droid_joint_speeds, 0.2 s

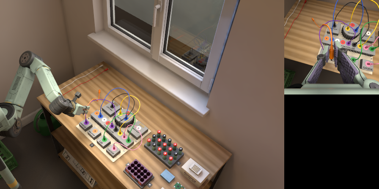R joints -35 118 67 136 92 104 -117, 593 -159 1015, 64 18 -75, 26 -97 -1, 12. Torso joints 616. Base. Camera 74 -1058 2170, 52 47 -71, 71 -71 4

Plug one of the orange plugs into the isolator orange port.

[0.94, 0.17, 1.05, 0.14, 0.61, 0.09, -1.01, 0.92, -0.002, 0.000, 0.000, 0.00]
